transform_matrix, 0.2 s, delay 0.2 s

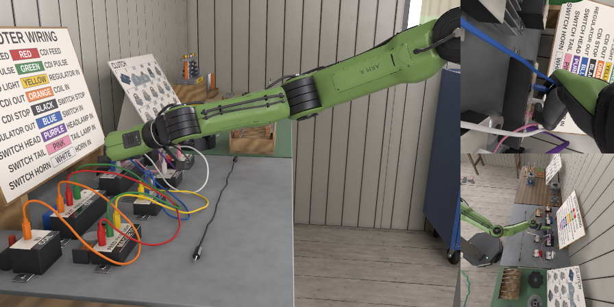R 386 -818 56, -34 -80 -50, 91 -41 3, 0, tips 15 36 105, 19 56 107, 7 44 64, -10 42 56. Base. Camera 991 3 358, -76 -59 -28, -62 79 0
matrix: 0.229 0.913 -0.338 0.386 0.443 -0.407 -0.799 -0.818 -0.867 0.033 -0.498 0.056; gripper: 0.000; thumb: 0.015 0.036 0.105; index: 0.019 0.056 0.107; middle: 0.007 0.044 0.064; ring: -0.010 0.042 0.056
base: 0.000 0.000 0.000

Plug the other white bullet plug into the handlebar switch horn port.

matrix: 0.223 0.916 -0.334 0.385 0.452 -0.400 -0.797 -0.816 -0.864 0.027 -0.503 0.047; thumb: 0.020 0.053 0.095; index: 0.022 0.039 0.096; middle: 0.007 0.045 0.063
base: 0.000 0.000 -0.001
